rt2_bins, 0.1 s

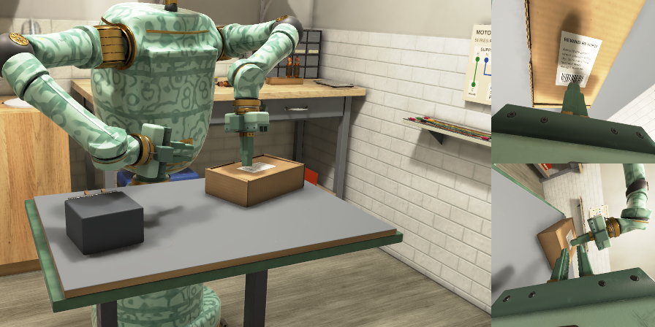R 415 -277 141, 10 97 -20, 1 20 98, 16. L 476 -123 102, 18 -16 -97, 98 -9 20, 0. Base. Camera 1217 -1135 453, -57 77 -27, 80 60 4

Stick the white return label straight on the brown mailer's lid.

0 128 128 128 128 128 128 217 128 128 124 128 128 128 254 128 128 128
